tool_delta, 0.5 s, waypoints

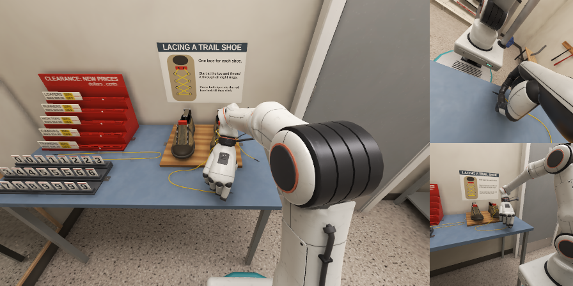R 40 570 398, -1 100 -1, -27 -1 -96, 0, tips 24 58 155, 27 75 157, 9 62 91, -14 58 81, -31 58 74. Base. Camera 587, 0 63 78, 100 0 0

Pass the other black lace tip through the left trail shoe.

R489488474515497498500t504520489i504483489m500501499r500503498l500500499 B500499500
